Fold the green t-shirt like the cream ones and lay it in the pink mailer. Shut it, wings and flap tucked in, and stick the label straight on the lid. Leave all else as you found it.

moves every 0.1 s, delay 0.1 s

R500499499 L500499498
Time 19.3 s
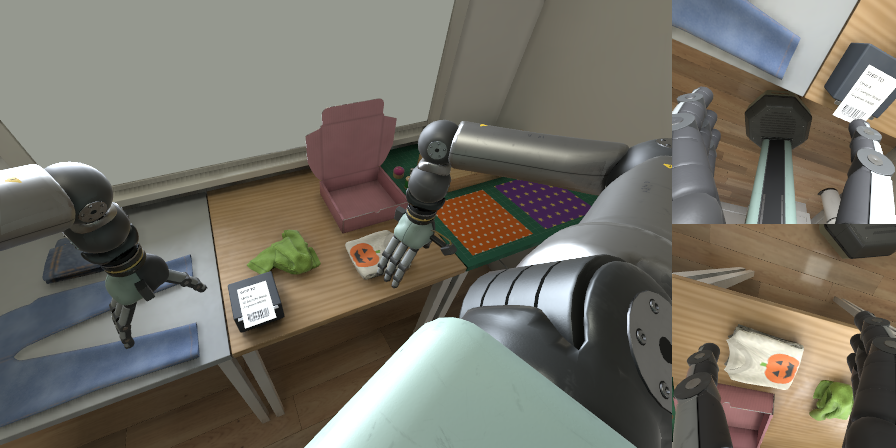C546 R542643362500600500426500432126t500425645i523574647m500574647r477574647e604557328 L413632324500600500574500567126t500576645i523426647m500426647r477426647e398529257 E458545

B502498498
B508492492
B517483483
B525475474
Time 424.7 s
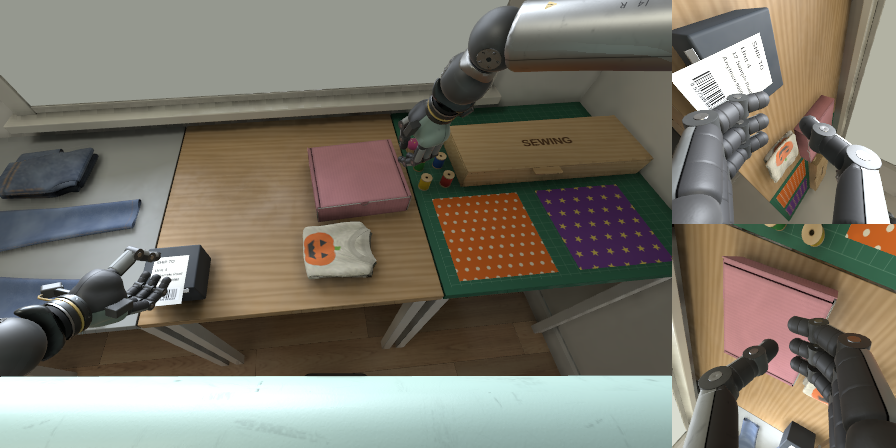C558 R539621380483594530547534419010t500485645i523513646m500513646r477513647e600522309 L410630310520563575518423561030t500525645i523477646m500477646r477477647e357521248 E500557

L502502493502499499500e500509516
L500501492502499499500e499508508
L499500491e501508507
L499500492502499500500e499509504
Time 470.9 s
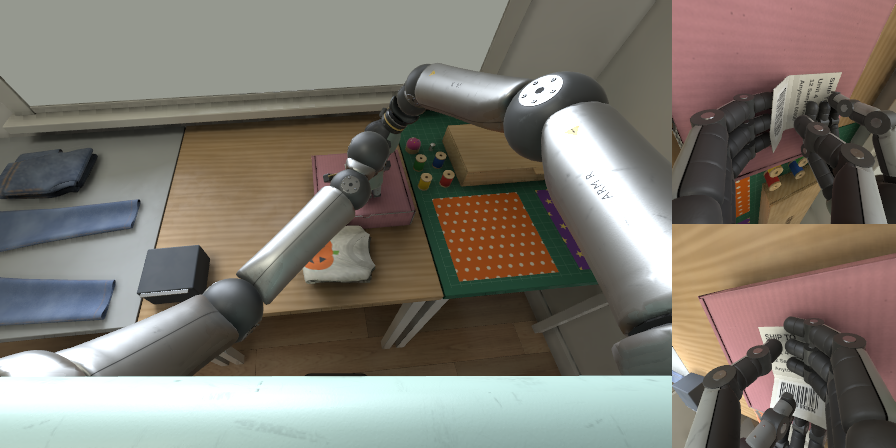C558 R513651398454589501589546497002t500489645i523509646m500509646r477509646e562554323 L516647381505588547485454588019t500519645i523482647m500482646r477482646e458615285 E500557

L500499500495500500500
L500498498
Ri500502501r500504501 L500499496
Rm500504501 L499500495
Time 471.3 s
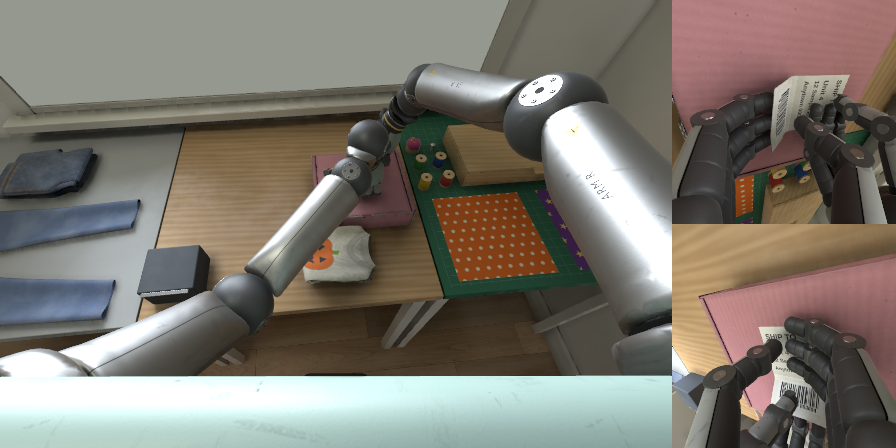C558 R513651398454589501589546497002t500489645i523510646m500509646r477509647e562554323 L516647381506592540485461591019t500519645i523482647m500483646r477482646e461613286 E500557

L499499495
Rm500505502r500505502 L499499495
L500499495m500499500
hold
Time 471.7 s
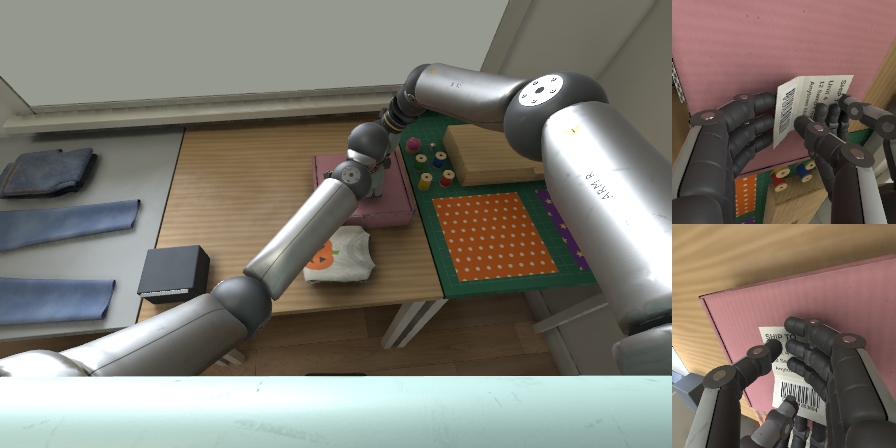C558 R513651398454589501589546497002t500489645i523510646m500509646r477509646e562554323 L516647379505592540485461591019t500519645i523482647m500483646r477482646e460614285 E500557

hold
hold
Ri500501501
hold
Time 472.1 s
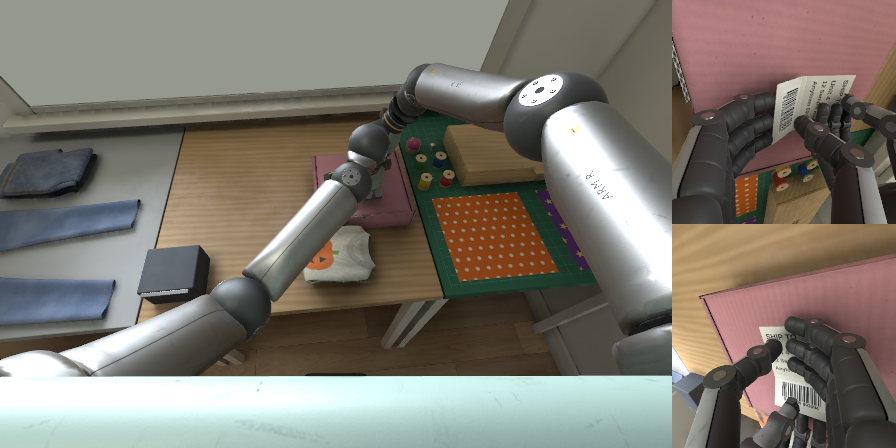C558 R513651398454589501589546497002t500489645i523510647m500509647r477509647e562554323 L516647378505592540485461591020t500519645i523482647m500482646r477482646e460615285 E500557

hold
hold
L500500498
L500500496
L500499494
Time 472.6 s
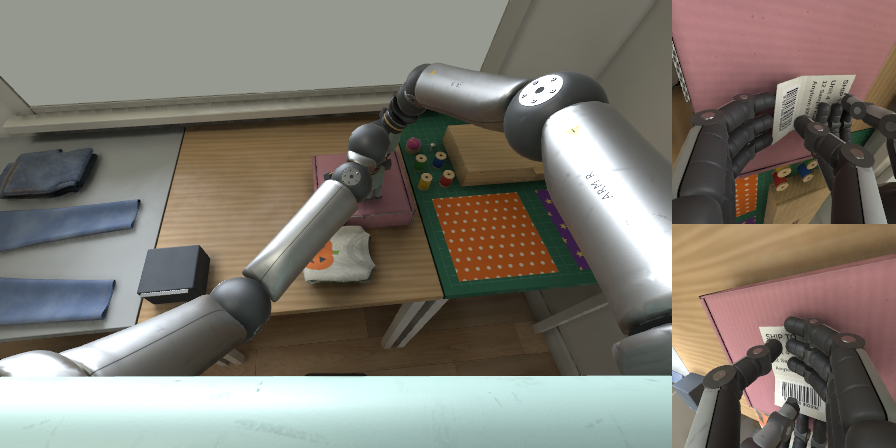C558 R513651398454589501589546497002t500489645i523510647m500509647r477509647e562554323 L516647378505592540485461591020t500519645i523482647m500482646r477482646e460615285 E500557

L500499493
L500499491
L500499490
L499499491
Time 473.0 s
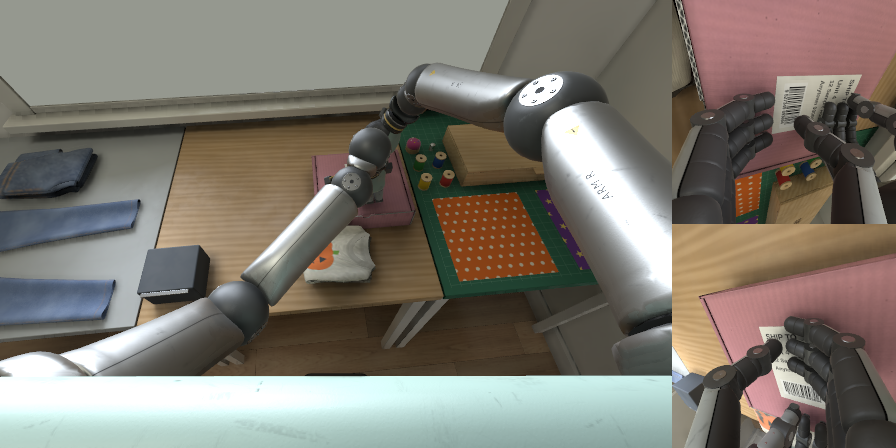C558 R513651398454589501589546497002t500489645i523510647m500509647r477509647e562554323 L517647375506592540485461591020t500519645i523482647m500482646r477482646e459616284 E500557

L499499492
hold
hold
hold
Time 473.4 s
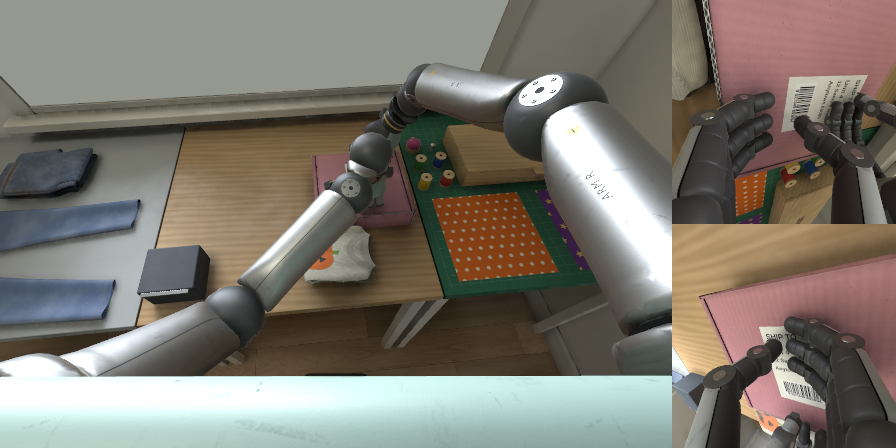C558 R513651398454589501589546497002t500489645i523510647m500509647r477510647e562554323 L517647372506591540485461591020t500519645i523482647m500482646r477482646e457617282 E500557

Ri500501500 L496497497500502500500
L491495495501503501500
L487494494502504502500
L486495494502504503500
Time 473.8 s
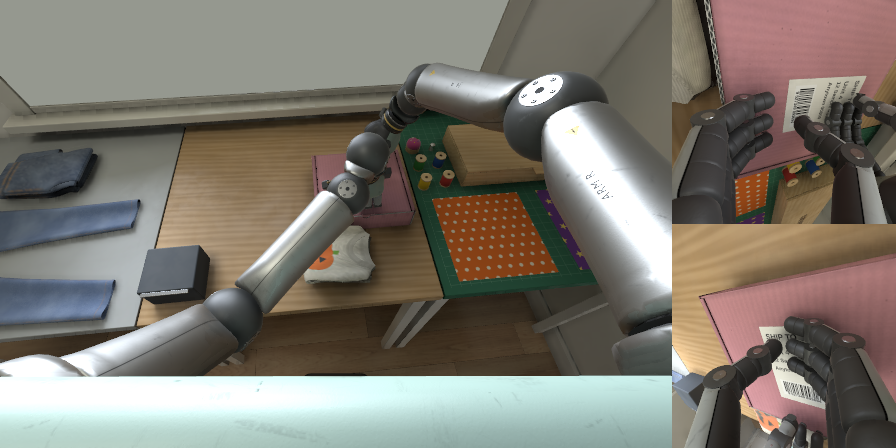C558 R513651398454589501589546497002t500489645i523510647m500509647r477509647e562554323 L515646371506591540487461591020t500519645i523482647m500482646r477482646e456618282 E500557

L485497494502505503500
L483498494502505503500
L481499494502505503500
L481500494502505503500
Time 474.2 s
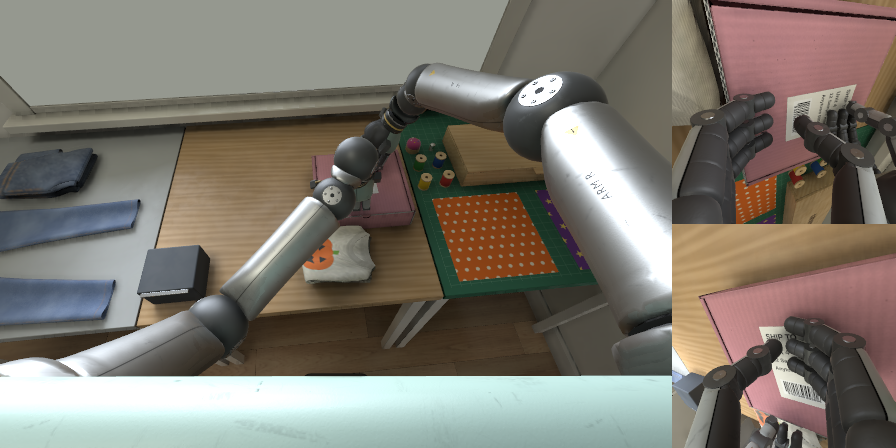C558 R513651398454589501589546497002t500489645i523510647m500509647r477509647e562554323 L508645369505590543496457590020t500519645i523482647m500482646r477482646e450621279 E500557

L481501494502505503500
L482500495503505502500
L484501495502505502500
L486502496502504502500
